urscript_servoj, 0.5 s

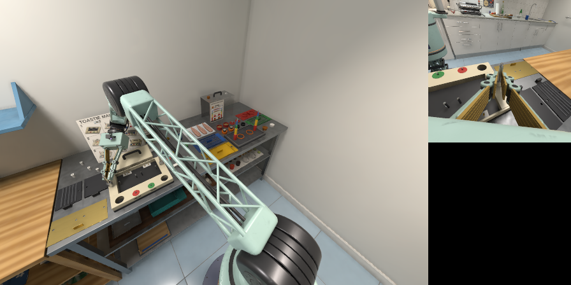R joints -12 67 62 37 100 -148, 765 357 107, -75 45 -49, 52 86 0, 10. Torso joints 154. Base. Camera 50 161 743, 63 -44 -64, -57 -82 0
servoj([-0.2054, 1.1778, 1.0858, 0.6440, 1.7485, -2.5821])
rq_move(240)
set_torso([0.154])
set_base([0.000, 0.000, 0.0000])

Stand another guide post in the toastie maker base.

servoj([-0.2056, 1.1813, 1.0780, 0.6434, 1.7511, -2.5799])
rq_move(255)
set_base([0.000, 0.000, -0.0001])
